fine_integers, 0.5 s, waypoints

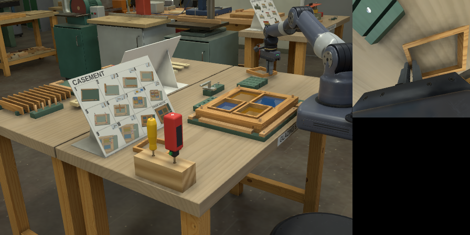R 555 -450 36, 0 0 -100, 92 -38 0, 9. Base. Camera -342 1530 642, 58 -73 -38, -79 -61 -4
55506,-44982,3596,26089,17477,-33,897,0,0,0

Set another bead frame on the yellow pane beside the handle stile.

53819,-38487,16361,23168,21195,40,0,-1,-7,-1
